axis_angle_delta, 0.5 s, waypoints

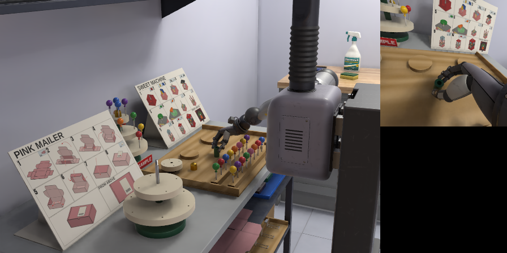R 459 -430 44, 33 43 -84, 79 -61 0, 26, tips 13 20 104, 20 57 106, 5 59 105, -8 34 55. Base. Camera -163 1025 676, 43 -84 -32, -90 -44 -3

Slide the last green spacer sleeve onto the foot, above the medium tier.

position: 0.0 0.1 -0.2; rotation: -0.40 -0.22 -0.89 0.2; gripper: 1.6; thumb: 0.0 0.1 0.0; index: 0.0 -0.7 0.0; middle: 0.0 -1.0 0.0; ring: 0.0 0.0 0.0
